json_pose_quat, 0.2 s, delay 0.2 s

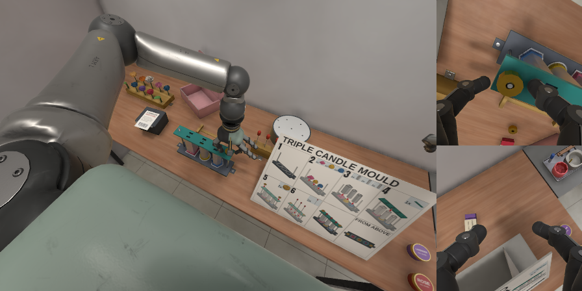R 602 -378 1133, 48 -33 -81, -49 -87 6, 52, tips 0 -36 145, 23 103 129, 0 34 146, -23 103 129. L 464 175 940, -1 -1 -100, -35 94 -1, 42, tips 0 30 145, 23 -100 132, 0 -29 146, -23 -102 129. Base. Head 29 56. Camera 118 33 1534, 49 27 -83, 48 -88 0
{"right": {"position": [0.602, -0.378, 1.133], "rotation": [0.106, 0.922, -0.235, 0.290], "gripper": 0.052, "thumb": [0.000, -0.036, 0.145], "index": [0.023, 0.103, 0.129], "middle": [0.000, 0.034, 0.146], "ring": [-0.023, 0.103, 0.129]}, "left": {"position": [0.464, 0.175, 0.940], "rotation": [0.004, 0.177, -0.984, 0.004], "gripper": 0.042, "thumb": [0.000, 0.030, 0.145], "index": [0.023, -0.100, 0.132], "middle": [0.000, -0.029, 0.146], "ring": [-0.023, -0.102, 0.129]}, "base": [0.000, 0.000, 0.000], "head": [0.501, 0.980]}

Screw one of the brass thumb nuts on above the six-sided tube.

{"right": {"gripper": 0.053, "index": [0.023, 0.102, 0.129], "ring": [-0.023, 0.102, 0.129]}, "left": {"position": [0.464, 0.176, 0.940], "rotation": [0.002, 0.582, -0.813, 0.001], "gripper": 0.043, "thumb": [0.000, 0.031, 0.145], "index": [0.023, -0.103, 0.128], "middle": [0.000, -0.030, 0.146]}, "head": [0.500, 0.980]}
